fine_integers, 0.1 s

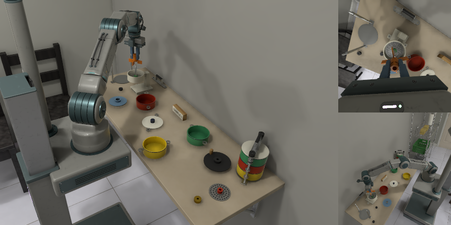R 526 507 228, 1 0 -100, 54 -84 1, 22. Base. Camera -207 -902 957, 47 67 -58, 83 -55 4
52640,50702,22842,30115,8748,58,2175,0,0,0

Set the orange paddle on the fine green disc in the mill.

52680,50646,21519,30030,8724,70,1071,10,0,0
